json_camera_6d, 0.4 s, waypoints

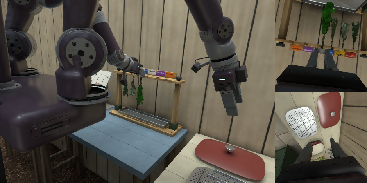R 288 39 511, 38 87 31, 58 -48 66, 60. L 17 -97 917, 51 24 83, -80 -22 56, 25. Base. Camera 1277, 5 -96 -26
{"right": {"position": [0.288, 0.039, 0.511], "rotation": [-0.723, 0.077, 0.687, 0.575, -0.484, 0.660], "gripper": 0.060}, "left": {"position": [0.017, -0.097, 0.917], "rotation": [-0.316, 0.946, -0.079, -0.801, -0.221, 0.556], "gripper": 0.025}, "base": [0.000, 0.000, 0.000]}

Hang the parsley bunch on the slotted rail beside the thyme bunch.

{"right": {"position": [0.288, 0.039, 0.512], "rotation": [-0.723, 0.078, 0.687, 0.575, -0.484, 0.660], "gripper": 0.060}, "left": {"position": [0.033, -0.103, 0.931], "rotation": [-0.306, 0.948, -0.085, -0.804, -0.210, 0.557], "gripper": 0.018}, "base": [0.000, 0.000, 0.000]}
